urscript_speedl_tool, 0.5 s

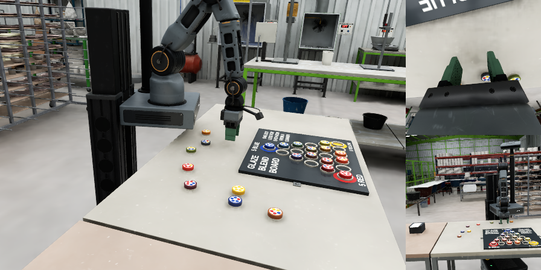R 129 415 1127, -1 100 0, -31 0 -95, 52. Base. Camera 464, 1 35 94, 100 -4 0

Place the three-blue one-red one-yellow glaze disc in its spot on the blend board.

speedl(in_tool([0.000, 0.000, 0.000, 0.00, 0.00, 0.00]), a=5)
rq_move(113)
set_base([-0.192, 0.000, -0.004])
